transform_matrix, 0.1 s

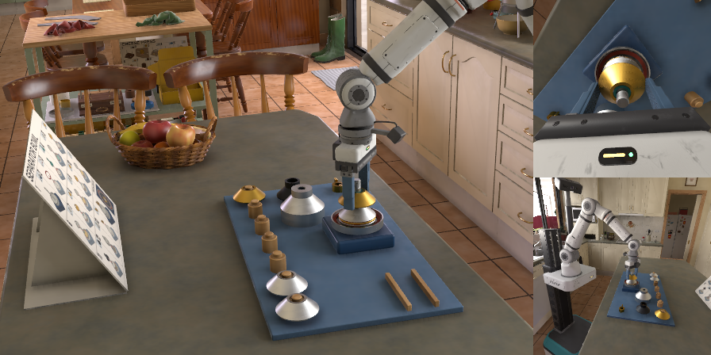R 558 101 1008, 0 0 -100, 31 95 0, 74. Base. Camera 490 1556 1646, 16 -91 -38, -99 -15 -5
matrix: -0.950 0.311 0.002 0.558 0.311 0.950 0.000 0.101 -0.001 0.001 -1.000 1.008; gripper: 0.074
base: 0.000 0.000 0.000

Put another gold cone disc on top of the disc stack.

matrix: -0.950 0.311 0.002 0.558 0.311 0.950 0.000 0.101 -0.001 0.001 -1.000 1.006; gripper: 0.064
